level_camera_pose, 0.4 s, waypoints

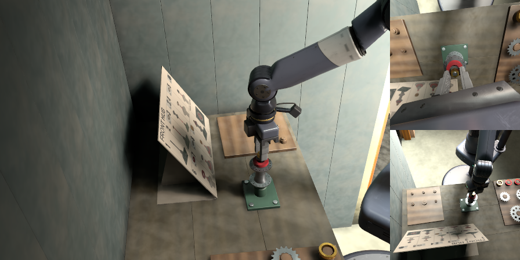R 116 754 841, -1 100 0, 26 1 -97, 25. Camera 1727, -6 62 79, 100 9 0
R529689460499600500526501403025

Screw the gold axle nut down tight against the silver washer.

R529689460499600500591501458025
